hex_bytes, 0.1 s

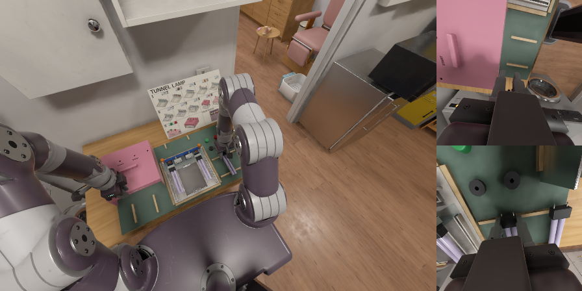R 30 786 447, 1 100 -2, 90 0 44, 31. L -374 651 197, 0 100 0, 44 0 -90, 18. Base. Camera 830, 0 84 54, 100 0 0

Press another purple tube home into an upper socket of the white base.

7F977178C800800800FFF800800800800800800CE0800800800
